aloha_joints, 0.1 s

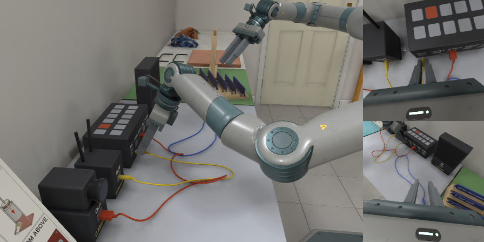R joints 74 81 -67 129 -99 53 15, 572 -331 225, 58 40 -71, 57 -82 0, 31. L joints 65 14 -57 74 -142 87 46, 817 84 58, 45 0 -89, 0 -100 0, 10. Torso joints 666. Base. Camera 599 839 533, 11 -89 -44, -99 -13 0
[1.128, 0.239, -1.002, 1.295, -2.479, 1.526, 0.807, 0.08, 1.292, 1.410, -1.172, 2.244, -1.727, 0.928, 0.270, 0.24, 0.666, 0.000, 0.000, 0.000]

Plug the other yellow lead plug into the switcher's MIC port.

[1.131, 0.237, -1.001, 1.285, -2.480, 1.520, 0.802, 0.00, 1.292, 1.409, -1.172, 2.244, -1.727, 0.928, 0.270, 0.24, 0.666, 0.000, 0.000, 0.000]
